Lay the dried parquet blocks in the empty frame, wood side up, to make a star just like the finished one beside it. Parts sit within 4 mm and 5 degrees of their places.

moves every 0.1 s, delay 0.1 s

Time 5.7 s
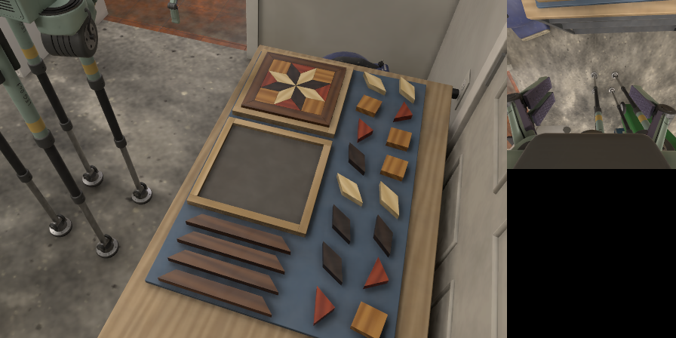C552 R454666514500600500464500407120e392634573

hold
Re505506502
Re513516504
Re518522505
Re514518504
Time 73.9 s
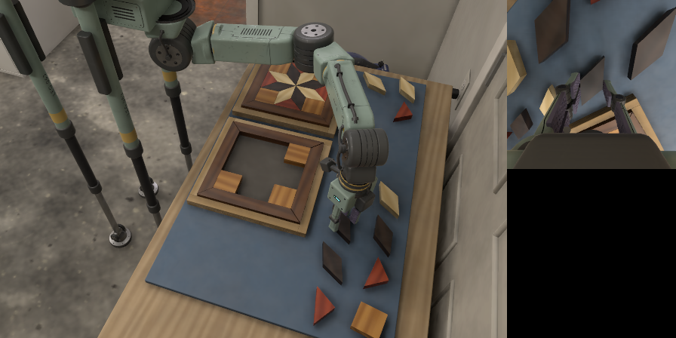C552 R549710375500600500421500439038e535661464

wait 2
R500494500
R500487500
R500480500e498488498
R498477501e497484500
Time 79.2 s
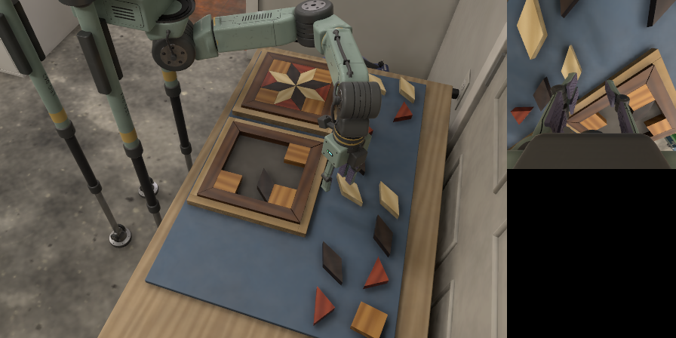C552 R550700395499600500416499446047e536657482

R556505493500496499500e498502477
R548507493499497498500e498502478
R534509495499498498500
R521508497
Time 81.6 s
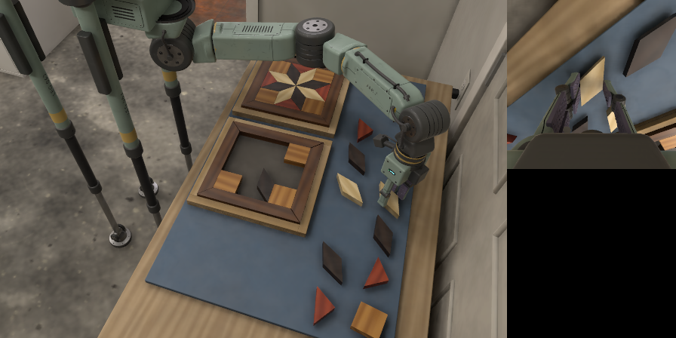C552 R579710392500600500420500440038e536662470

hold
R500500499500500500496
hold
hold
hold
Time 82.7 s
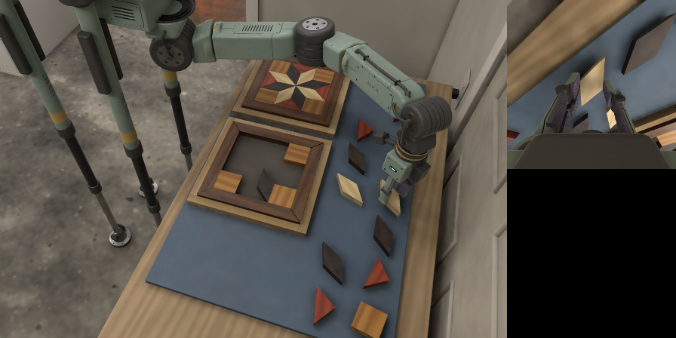C552 R579707392500600500420500440038e536661470

R492479501500498500500e498486504
R483485504500495500500
R468492507500491500500
R455498509500488500500
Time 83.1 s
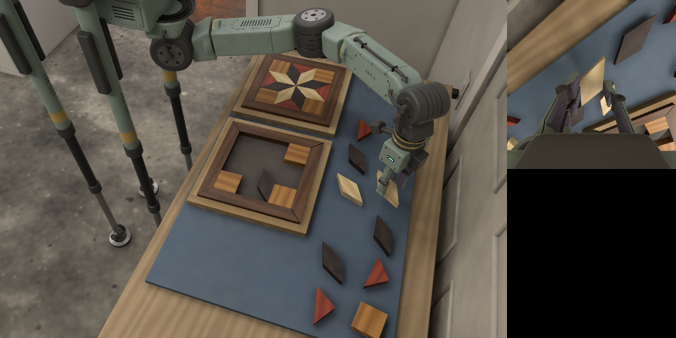C552 R574699393500600500423500436038e535656472

R443500512500485500500e502499533
R436500514500483501500e501498529
R432500515500481502500e499495526
R432500514501481502500
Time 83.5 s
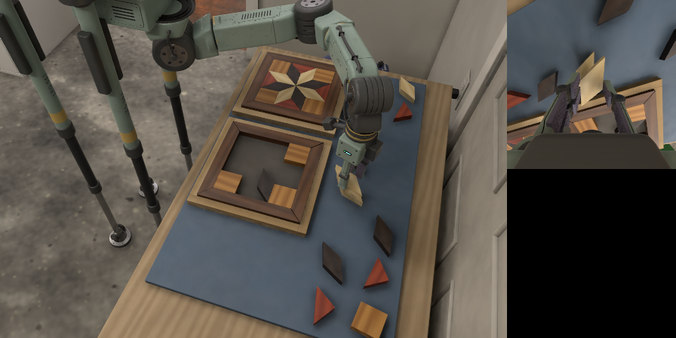C552 R550699398502600499439501421038e536655485

R433501514501481502500
R437502513500483501500e499496511
R448505511500486501500e499495508
R462505508500490502500e499496504
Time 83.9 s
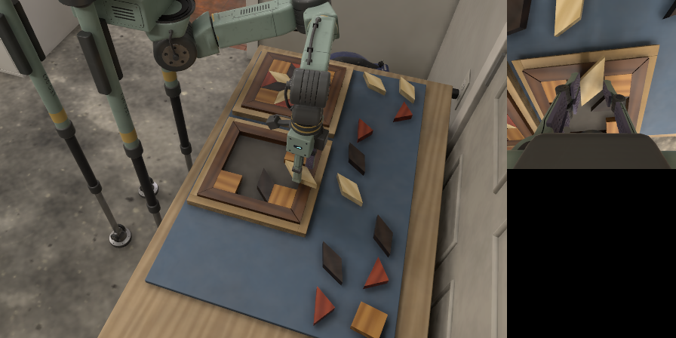C552 R524699403502600500461500408038e535653492

R477506504500493502500
R488505502500496501500
R496504500
R499503500
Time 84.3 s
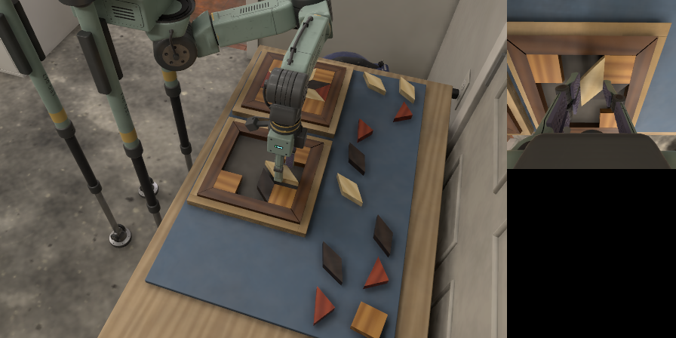C552 R515702405500600500469500405038e535652493

hold
R500501500
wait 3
R500501500
R499503500
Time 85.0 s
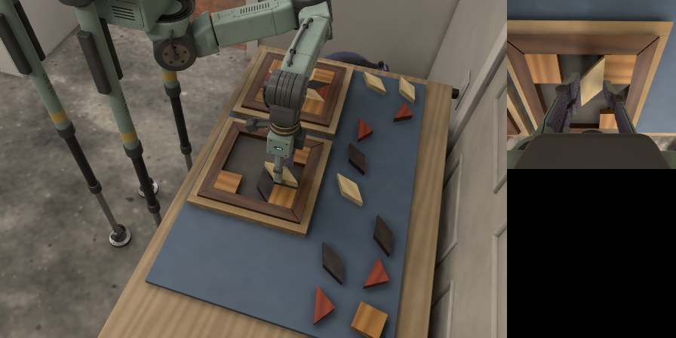C552 R515702405500600500469500405038e535653492

R499504500
R499505500
R500506500
R500506500
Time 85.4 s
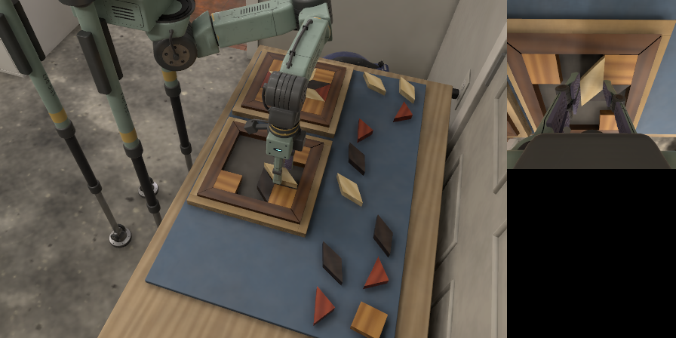C552 R515704405500600500469500405038e536653492

R500505500
R500504498
R500503498
R500503499
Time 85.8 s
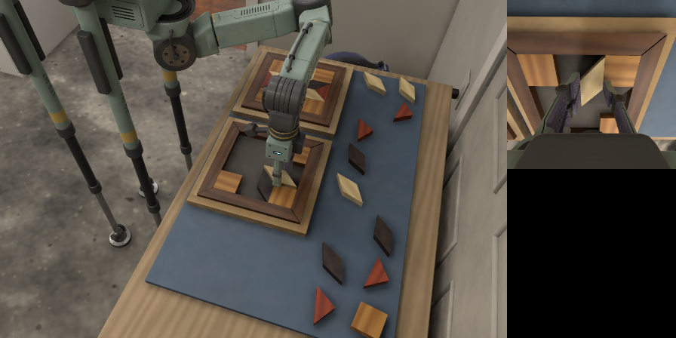C552 R515706405500600500469500405038e536655492

R500502500500500500510
R500501500500500500505
hold
hold
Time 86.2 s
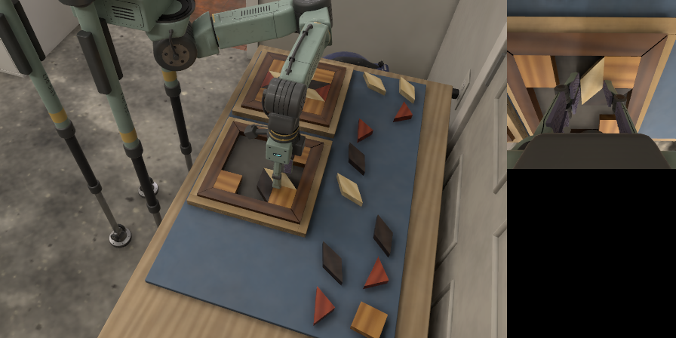C552 R515707404500600500469500405043e536655492

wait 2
R500495500
R500490500500500500504
R502485502
R505484505500501500500
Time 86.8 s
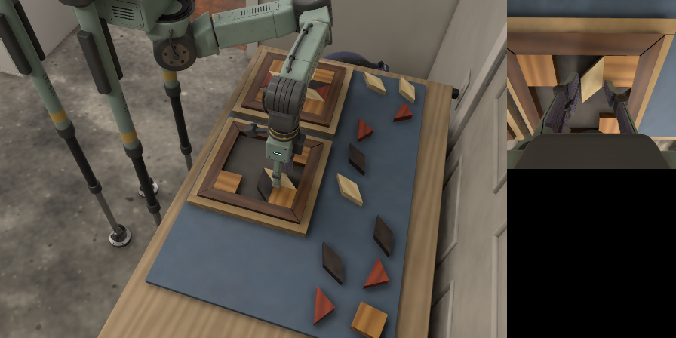C552 R515705405500600500469500405044e536654492

R511489514500502500500
R518494523500503500500e497501527
R527499534500504500500e494503538
R534500542500504500500
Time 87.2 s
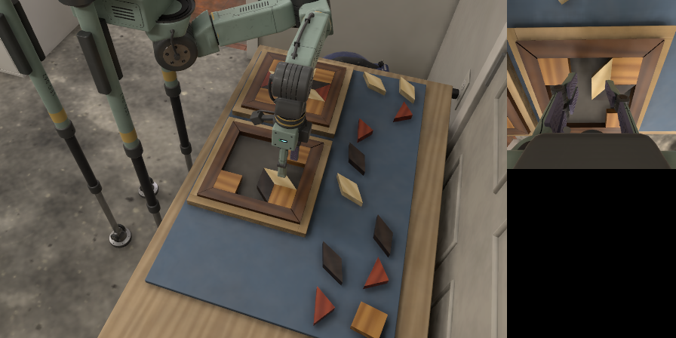C552 R519700410500600500467500406047e535653498

R539500547500505500500e487504549
R541500549501506500500e482493549
R541500550501506500500e480495546
R542500552501505500500e481504541
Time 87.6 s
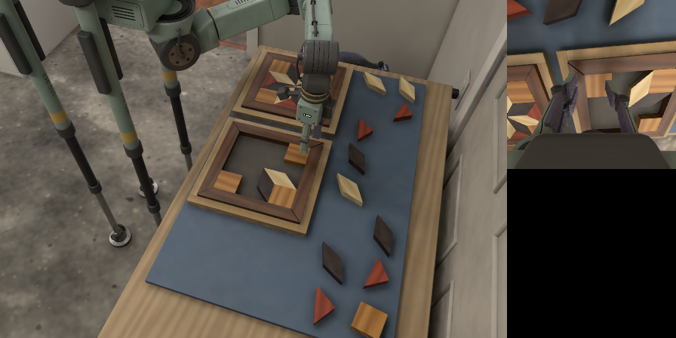C552 R534700429500600499460499408047e529654518

R541500551500505500500e482508536
R542500551500506500500e479494532
R541500549501506499500e480491527
R541499550501505499500e483499523
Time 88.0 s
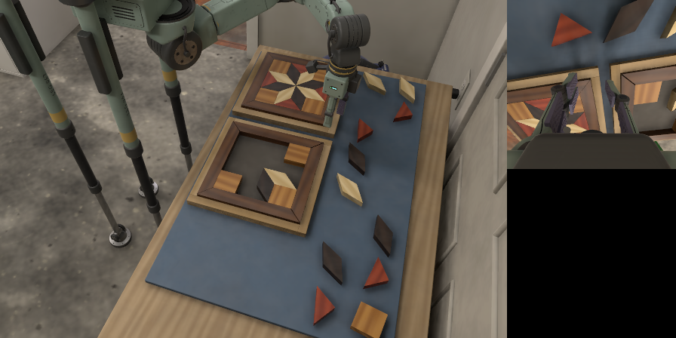C552 R552700450499600499453499412047e521655534

R541500549500505499500e487505518
R541501550501506500500e490505514
R542501551501506500500e493506510
R540502549501506499500e495505507
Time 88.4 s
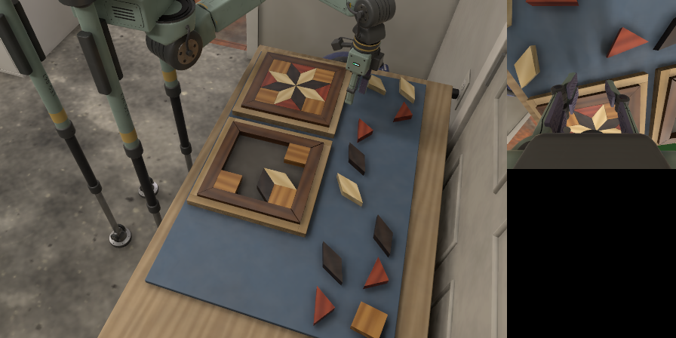C552 R569700472499600500446499416047e515655542

R536506544500505499500e497506505
R531507537500504499500e500506502
R522508526501503499500e501504500
R514509516501502499500e502503499
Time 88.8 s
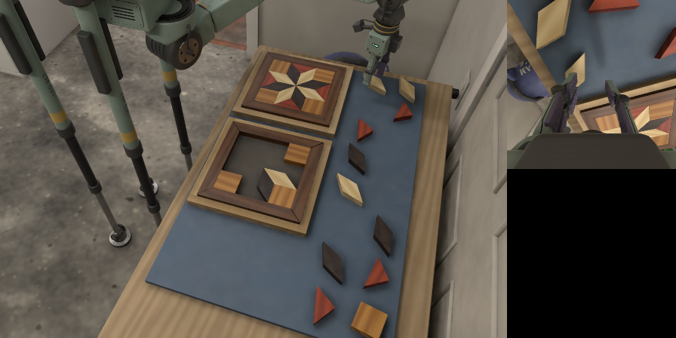C552 R584702491499600499440499420047e514658544

R507507507
R503504502
hold
hold
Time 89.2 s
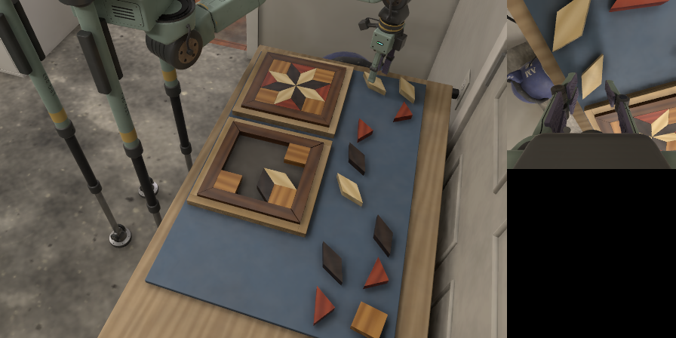C552 R588705495500600500438500421047e514659545

hold
R500500499
hold
hold
R500504500
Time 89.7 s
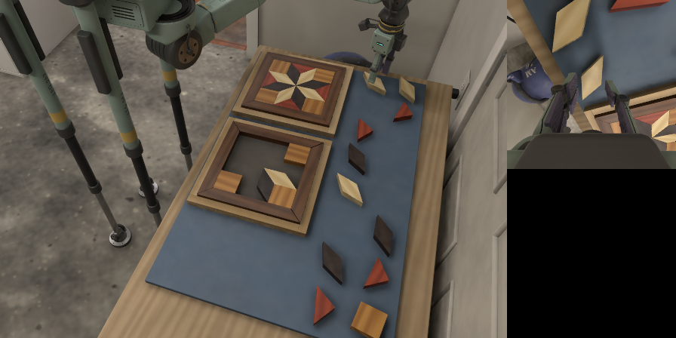C552 R588705495500600500438500421047e514659545

R500508500
R500510500
R500509500
R500508500
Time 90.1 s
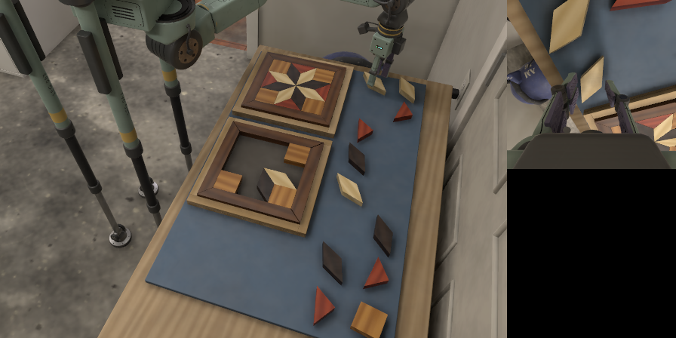C552 R588708495500600500438500421047e514661545

R500506500
hold
hold
R500500500500500500488
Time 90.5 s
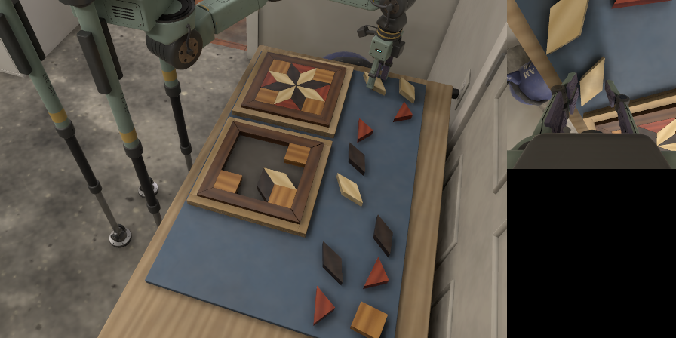C552 R588710495500600500438500421047e514662545

hold
hold
hold
hold
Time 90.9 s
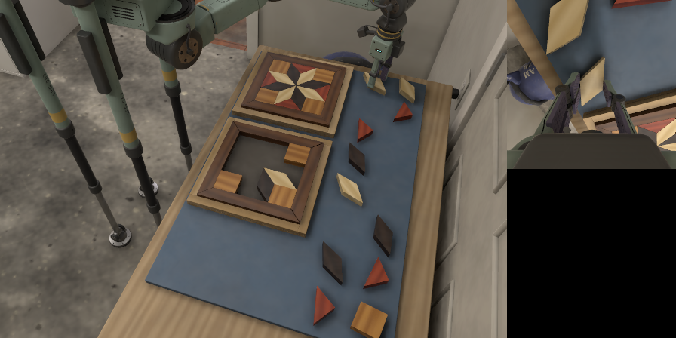C552 R588710495500600500438500421038e514662545

hold
R500500500500500500496
hold
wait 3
R500494500
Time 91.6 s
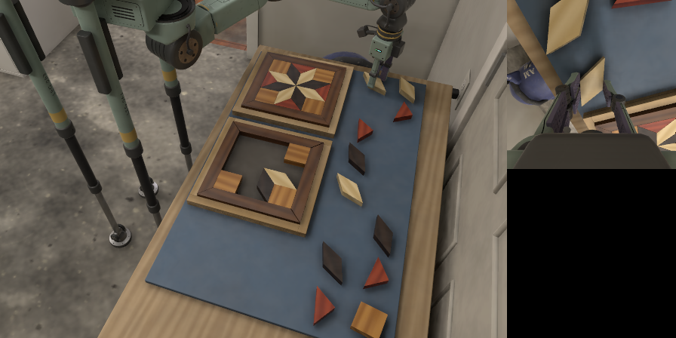C552 R588710495500600500438500421038e514662545

R500487500
R499479499
R498476498500501500500e500485497
R494479495500503500500
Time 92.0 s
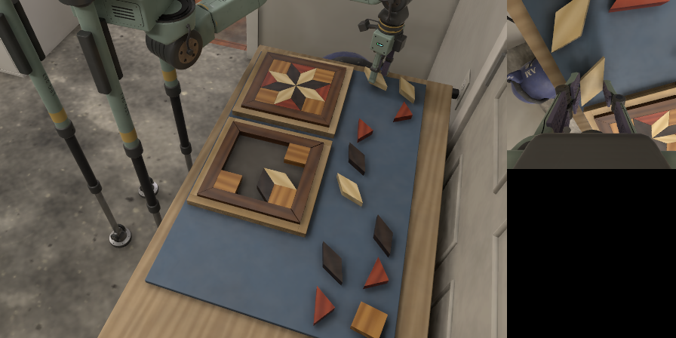C552 R588704495500600500438500421038e514660545

R488486489500506501500
R479493479500510500500
R469497469500515500500e496495503
R461499463500518500500e494484502
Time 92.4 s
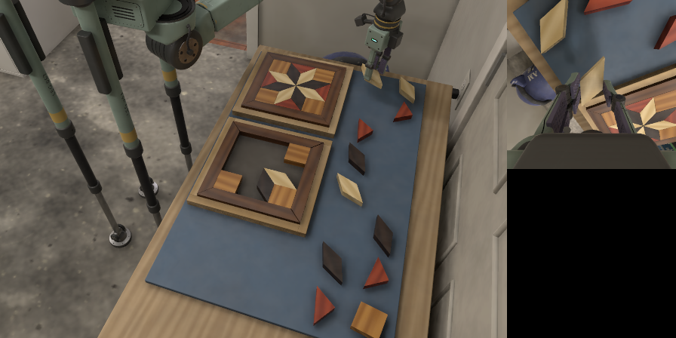C552 R581699488501600500430501429038e513657545

R455500457500521501500e496485500
R452500454500522501500e501491496
R452500454499522501500e506497492
R451500453499523501500e509500490
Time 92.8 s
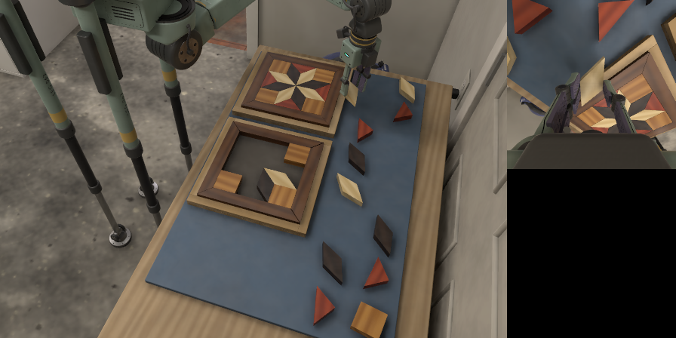C552 R563699470501600501412501453038e512652544

R453500455500522501500e513500485
R452500453500523501500e516499480
R453500454500522501500e518498476
R452500454499522501500e519497471
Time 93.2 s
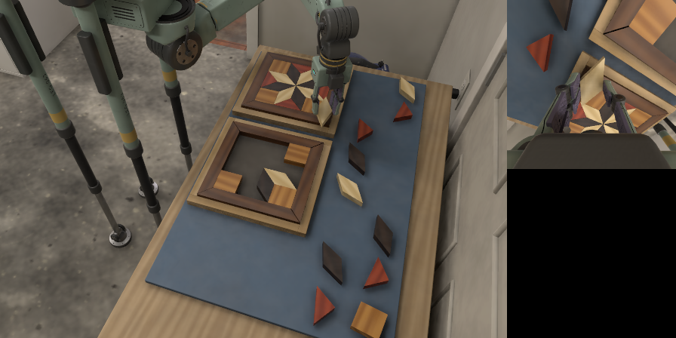C552 R543699451501600501401501483038e517651538

R452500454499523501500e520496467
R454501456500522501500
R458502459500520500500
R465504466499516500500
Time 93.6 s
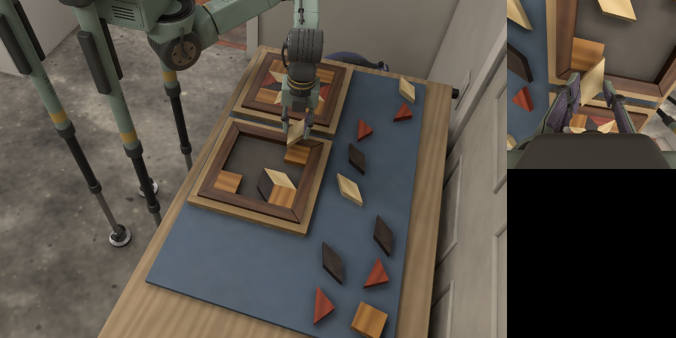C552 R523699433500600501401500515038e525649524

R473505474499512501500e510498472
R485505485499507501500e505499484
R493505493500504500500
R498504497
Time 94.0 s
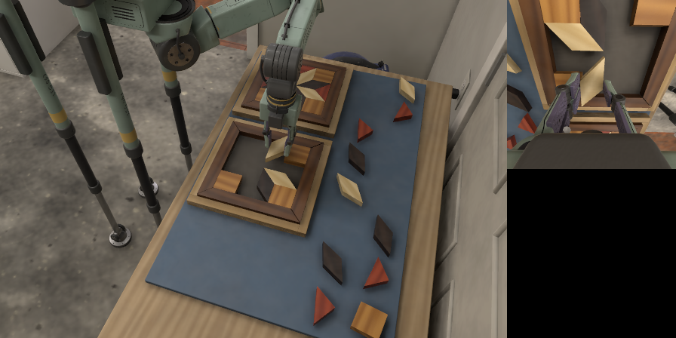C552 R514701423500600500405500530038e530648512

R500503499
hold
R500501500
hold
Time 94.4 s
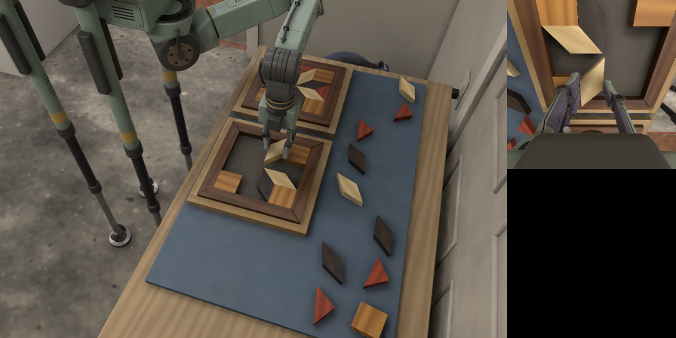C552 R513702423500600500405500531038e531649511

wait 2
R500501500
R500503500
R500504501
R500505501
R500505500
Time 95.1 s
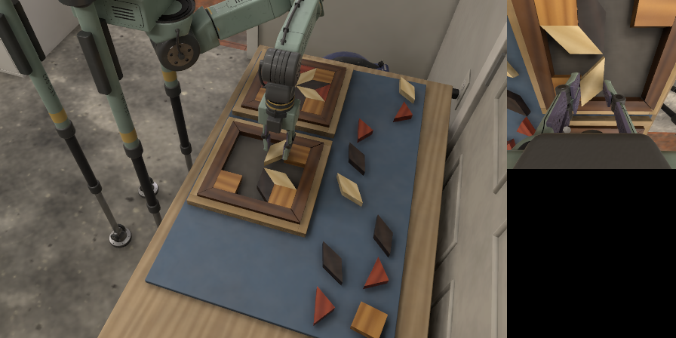C552 R513703423500600500405500531038e531649511

R500506500
R500506500
R500505500
R500503500
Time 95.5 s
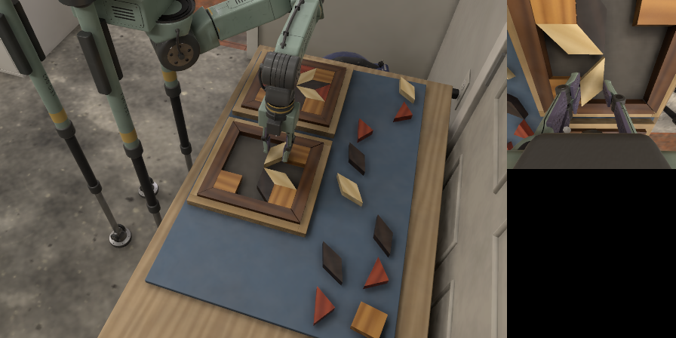C552 R513706423500600500405500531038e531651511

R500502500
R500502500500500500510
R500501500500500500505
hold
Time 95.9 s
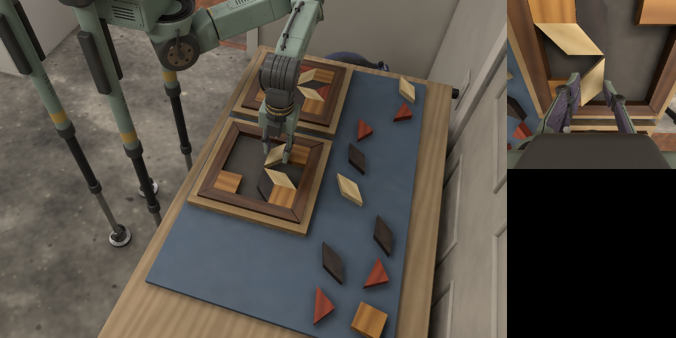C552 R513707423500600500405500531038e531651511

hold
hold
hold
R500495500
R501490501500500500504
